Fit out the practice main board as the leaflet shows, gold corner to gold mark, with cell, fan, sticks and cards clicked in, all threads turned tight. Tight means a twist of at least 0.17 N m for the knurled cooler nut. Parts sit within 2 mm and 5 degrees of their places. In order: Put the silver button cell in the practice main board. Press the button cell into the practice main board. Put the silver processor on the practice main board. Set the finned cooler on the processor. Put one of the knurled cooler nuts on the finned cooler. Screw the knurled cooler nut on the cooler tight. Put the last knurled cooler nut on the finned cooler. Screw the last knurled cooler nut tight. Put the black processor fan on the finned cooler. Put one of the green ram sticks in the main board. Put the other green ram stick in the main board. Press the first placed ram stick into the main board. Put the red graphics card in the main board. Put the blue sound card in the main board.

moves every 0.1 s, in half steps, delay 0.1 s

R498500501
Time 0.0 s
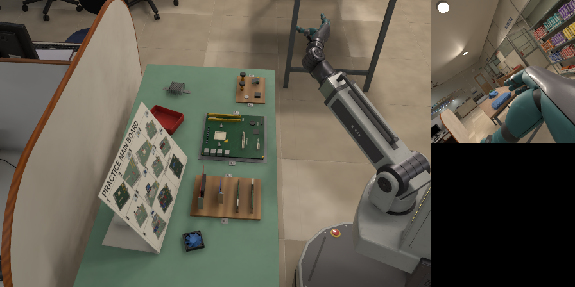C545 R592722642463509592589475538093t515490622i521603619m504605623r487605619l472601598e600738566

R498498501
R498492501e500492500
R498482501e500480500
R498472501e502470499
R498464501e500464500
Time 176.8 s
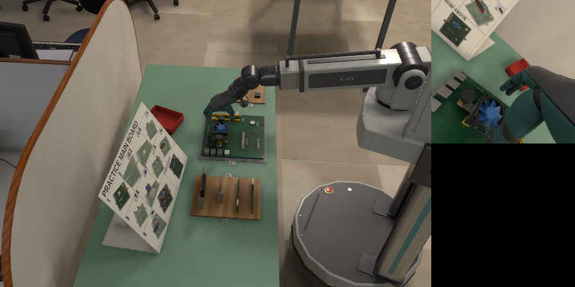C545 R500780558501600499400501508068t515506622i524589623m507590623r491531578l482532570e552727559

hold
hold
R499500503 B500499500
B502491500
B505477500
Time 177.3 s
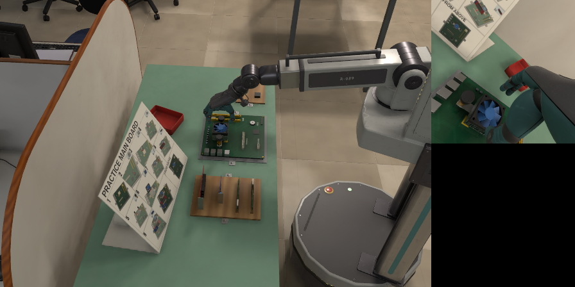C545 R500779558501600499400502508068t515506622i524589623m507590623r491531578l482532570e552726559

B508462500
B510453500
B511450501
B510456501
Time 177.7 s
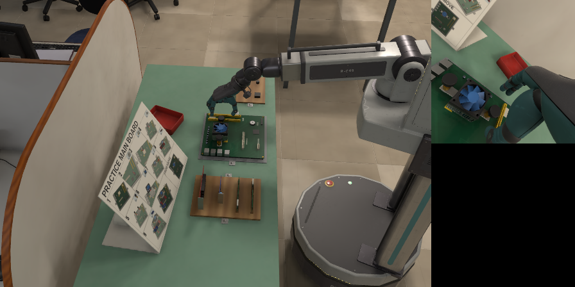C545 R503779572501600499400501508068t515506622i524589623m507590623r491531578l482532570e555726573

B508466500
B504482500
hold
hold
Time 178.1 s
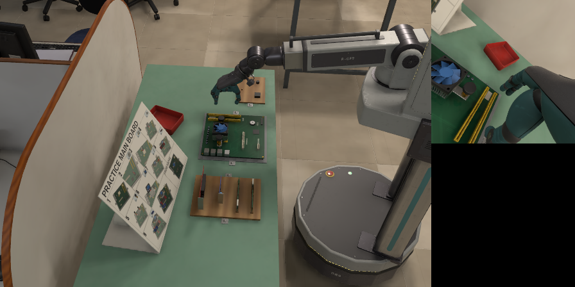C545 R506779587501600499400501508068t515506622i524589623m507590623r491531578l482532570e558726587

hold
hold
hold
hold
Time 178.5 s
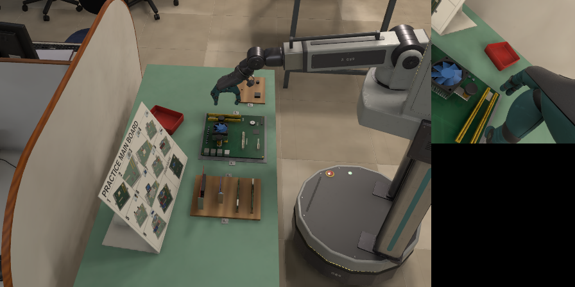C545 R506779586501600499400502508068t515506622i524589623m507590623r491531578l482532570e558726587

hold
R498490479500500504500t500502500i500496500m500498500
R497480452499500512500t500506500i500493500m500494500
R498482420500500521500t500509500i500490500m500491500
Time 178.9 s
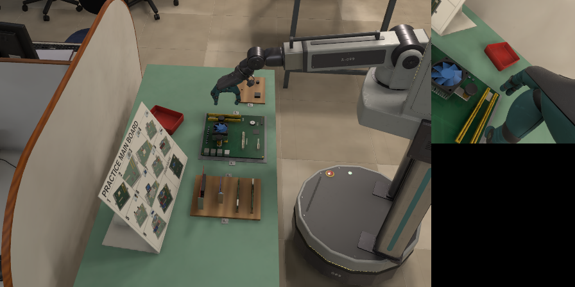C545 R506779585500600499400500508067t515506622i524588623m507589623r491531578l482532570e559726586

R501490397497500529500t500511500i500489500m500489500
R504496384496500530500i500489500m500489500
R506502381494500526500t500506500i500489500m500489500
R507506383493498520500t500504500i500489500m500489500
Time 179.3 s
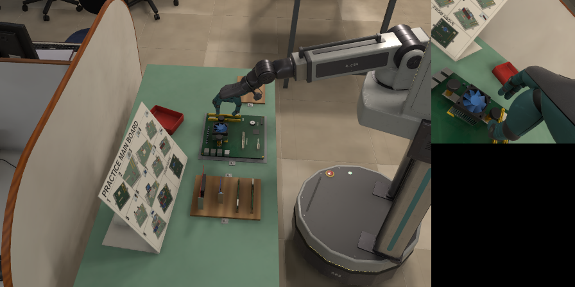C545 R506776564482598498402482508044t515517622i524575623m507578623r491531578l482532570e567728569

R510508383492498515500t500505500i500495500m500494500
R509508382491498509500t500506500i500495500m500493500
R511512381t500508500
R512514382495500496500t500505500
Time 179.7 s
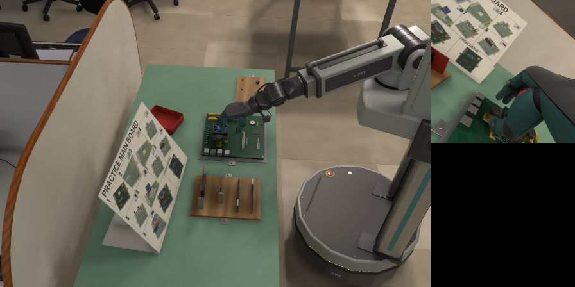C545 R508777537471595493405471508029t515523622i524566623m507568623r491531578l482532570e572733550

R513514381500500491500t499505500
R513514381502500487500t500503499i500498500m500498499
R514518383505498484500t501510497i499495499m499495498r500499497l501500498
R517522389506498481500t500503500i499500500m499500500r500500499l501500500
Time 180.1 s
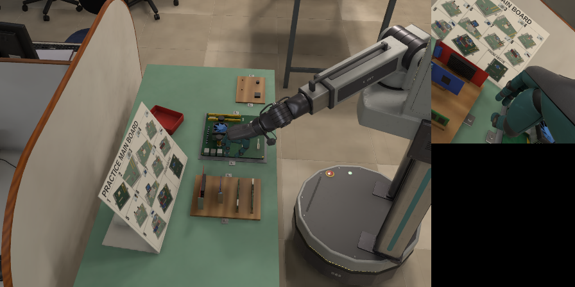C545 R511780511476597494403476509019t515529622i524564623m507564623r491531578l482532570e572734528

R518526395507500480500i500501500m500501500
R515530419508500485500
R512530446507500492500
R507518476503500496500
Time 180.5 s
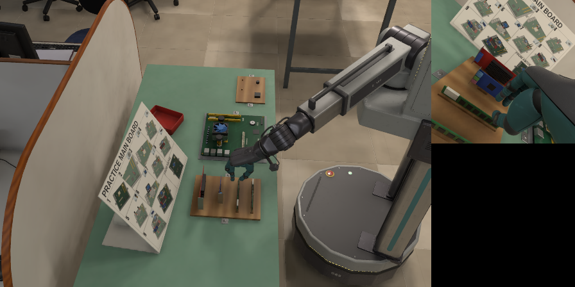C545 R515786489488599500401488507016t515532622i523563623m506563623r491531578l482532570e569736507

hold
hold
hold
R495510503497498499500
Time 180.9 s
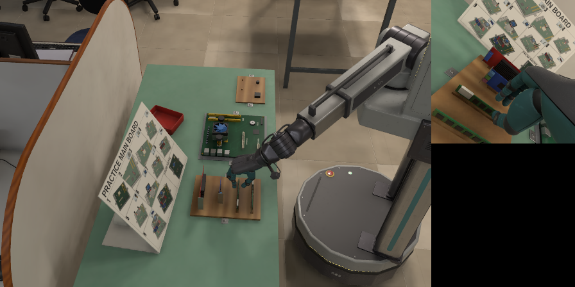C545 R517789486489599501401489507016t515532622i524563623m506563623r491531578l482532570e569737503

R493520504496498500500
R495524503
R497522504
R499522503
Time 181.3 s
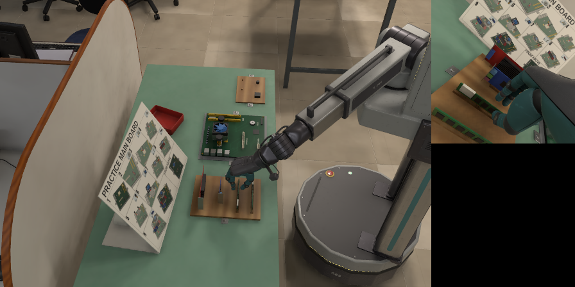C545 R516792486489599499401490507016t515532622i524563623m506563623r491531578l482532570e568740504

R499520503
R499510503
R499502503
hold
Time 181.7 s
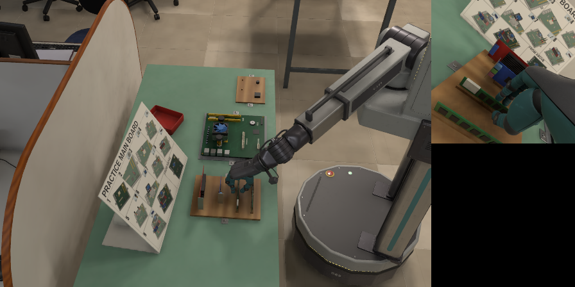C545 R516796486489599499401490507016t515532622i524563623m506563623r491531578l482532570e568744504

hold
Rt500504500i500498500m500497500
Rt500506500i500497500m500496501
Ri500496499m500496500
Rt500505500i500496499m500495500
Rt500505500m500494500
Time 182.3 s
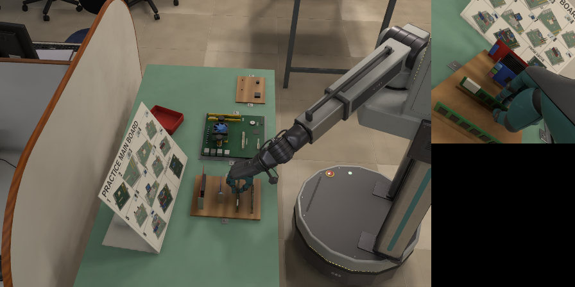C545 R516796486489599499401490507008t515536622i524560622m506560623r491531578l482532570e568744504

Rt500500499i500501500
Rt500499499i500501500m500495500
hold
Rm500499500
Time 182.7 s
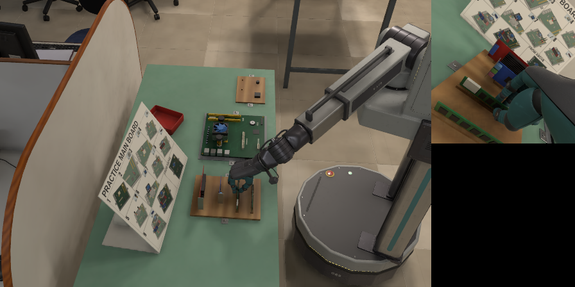C545 R516796486489599499401490507005t515537622i524559622m507554623r491531578l482532570e568744504

Ri500501501
Rt502518493i499497499m499490495r500500498l500500499
Rt505535481i498487496m498481489r500499496l501499497
Rt508544469i496479491m497474483l502499496
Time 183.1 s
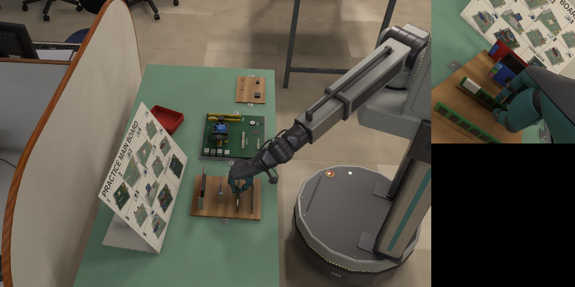C545 R516796486489599499401490507005t515536622i524560622m507553623r491531578l482532570e568744504

Rm496474482r500499496l502500496
Ri496485493m497472481r500499496l502500496
Ri492487494r500499496l501499496
R498492501m496474482r500499496l501499496
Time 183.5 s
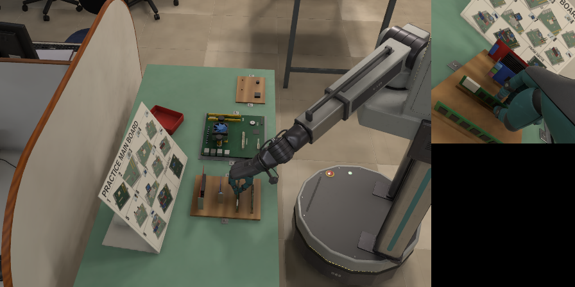C545 R516796486489599499401490507000t517540621i528553620m507552623r491530574l483531564e568744504

R499478503r500499496l500499496
R497454511499504498500i496484493m496473481r500499496
R496432522499508498500r500499496l500500498
R496422543499518498500t506539471i497480491r500500496l501501498
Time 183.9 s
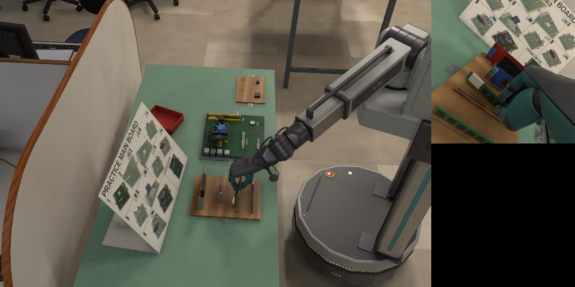C545 R516791486490599499401490508000t517542620i523556621m507551623r492529569l483530560e568739504

R494420569499532498500t505539472m496475482r500500496
R493428592499544498500
R492442604501548497500i497479491m497476483r500500496
R490454612501550497500
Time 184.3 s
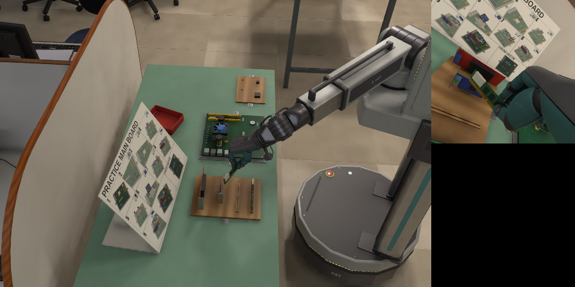C545 R515775500491600500405491529000t518542620i522557621m506551622r492529566l484531557e567726511

R488466618501552497500
R489478622502552499500
R489486624504552498500
R489494624504554498500t503539472
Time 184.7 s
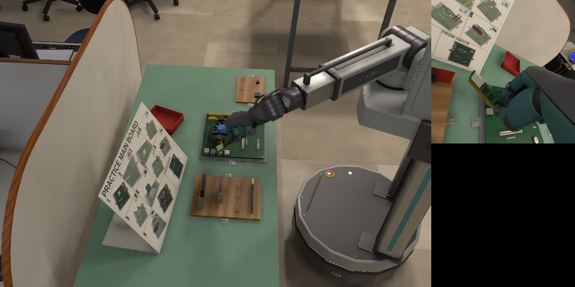C545 R513768524493600502421493561000t518542620i523557622m506551622r492529565l484531556e562719522

R489502622504552498500
R489512624504554500500
R491520623504554500500
R491530618504552500500
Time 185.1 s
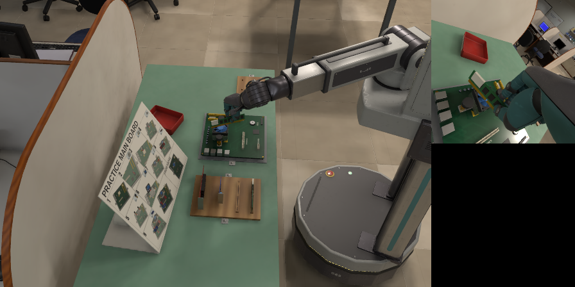C545 R510768550496600506450493586000t517542620i523557622m506551622r492529565l484531556e553719535

R489544615504552500500
R489560601505550502500
R491574584504546503500t503538473i496478490m497476484l500500501
R496576559503534501500
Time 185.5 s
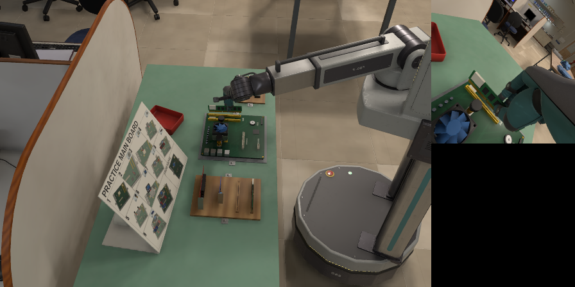C545 R508776573498600509485491598000t517542620i523557622m506551622r492529565l484531556e541727548

R497566533503518501500
R499544514
R500520504500502500500
Rt502538474m497477484
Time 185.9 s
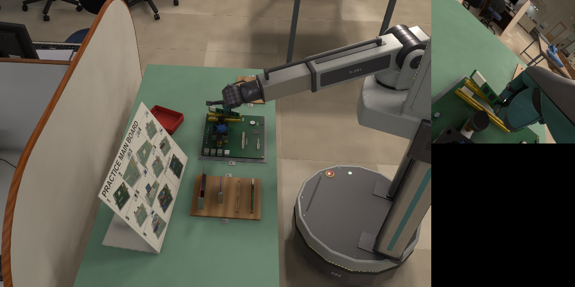C545 R508790581499599511502489599000t517542620i522556621m506551623r492529564l483531556e536739554

hold
hold
R501500502502494499500
R501500502503488501500
